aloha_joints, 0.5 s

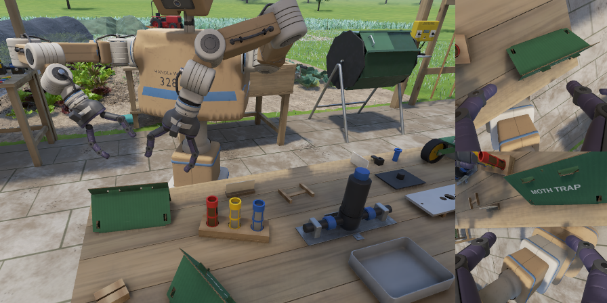R joints 97 48 -90 112 -57 20 -122, 375 -132 194, -2 62 -79, 24 -76 -60, 92, tips 0 -54 146, 0 54 147. L joints 118 14 -118 90 -45 27 -89, 444 53 196, 5 -37 -93, 9 -92 37, 92, tips 0 55 146, 0 -54 147. Torso joints 494. Base. Camera 1040 313 553, -87 -15 -46, -17 99 1
[2.062, 0.238, -2.057, 1.569, -0.778, 0.465, -1.546, 0.73, 0.000, 0.055, 0.146, 0.000, -0.054, 0.147, 1.684, 0.836, -1.567, 1.956, -0.989, 0.353, -2.130, 0.73, 0.000, -0.054, 0.146, 0.000, 0.054, 0.147, 0.494, 0.000, 0.000, 0.000]

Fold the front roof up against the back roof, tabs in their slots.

done
